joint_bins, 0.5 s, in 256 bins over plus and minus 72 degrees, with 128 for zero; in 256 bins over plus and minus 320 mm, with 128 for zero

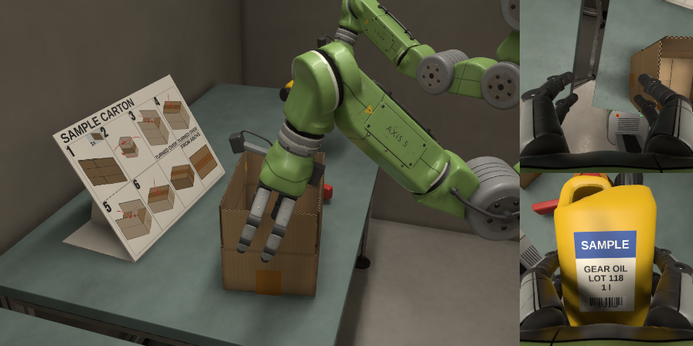R joints 44 5 67 47 92 -150 74, 509 -448 188, 34 32 -88, 73 -68 4, 109, tips 18 -63 147, 18 63 146, -18 63 147, -18 -63 146. L joints 10 -7 71 69 64 -148 143, 559 265 218, 34 1 -94, 1 -100 0, 91, tips 18 54 146, 18 -53 146, -18 -54 147, -18 54 147. Torso joints 658. Base. Camera 452 887 651, 15 -87 -47, -99 -17 -1

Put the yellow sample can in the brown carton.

111 85 155 166 117 153 161 191 128 128 128 128 128 128 128 128 128 128 128 128 128 127 131 125 128 128 128 185 128 128 128 128 128 128 128 128 128 128 128 128 126 128 128 128
